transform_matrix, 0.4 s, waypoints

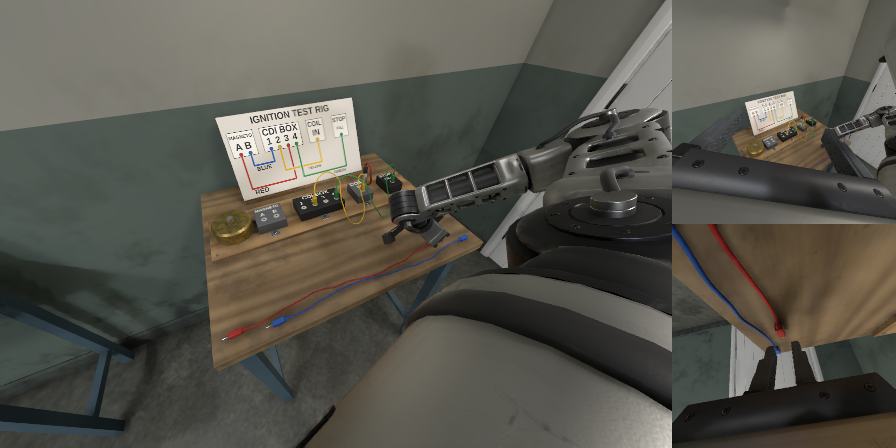R 243 -528 46, -17 -68 -72, 97 -24 0, 22. L 279 92 546, 60 -78 -18, -80 -58 -17, 110. Base. Head -40 45. Camera 102 -52 500, 54 -46 -71, -65 -76 0
right matrix: 0.175 0.971 -0.166 0.243 0.697 -0.241 -0.675 -0.528 -0.695 0.002 -0.719 0.046; gripper: 0.022
left matrix: -0.027 -0.800 0.599 0.279 -0.242 -0.577 -0.780 0.092 0.970 -0.166 -0.178 0.546; gripper: 0.110
base: 0.000 0.000 0.000
head: -0.702 0.786

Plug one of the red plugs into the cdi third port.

right matrix: 0.180 0.969 -0.172 0.242 0.696 -0.249 -0.673 -0.530 -0.695 0.002 -0.719 0.017
left matrix: -0.027 -0.800 0.599 0.279 -0.241 -0.577 -0.780 0.092 0.970 -0.166 -0.178 0.546
